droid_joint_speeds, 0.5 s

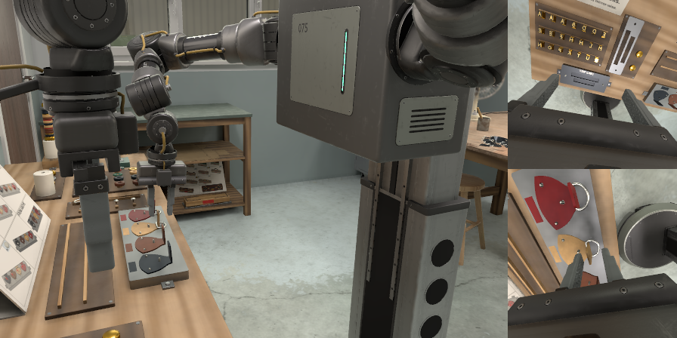R joints 84 48 -113 129 -70 -24 81, 380 -302 56, 8 0 -100, -100 4 -8, 33. L joints 117 30 -115 101 -75 20 158, 535 249 273, 0 0 -100, 0 -100 0, 110. Torso joints 731. Base. Camera 539 655 450, -38 -88 -29, -92 39 1

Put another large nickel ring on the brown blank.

[0.14, 0.25, 0.02, -0.13, 0.04, 0.23, -0.84, 0.73, -0.01, 0.00, 0.00, 0.00, 0.01, -0.01, 0.00, 0.00, 0.005, 0.000, 0.000, 0.000]
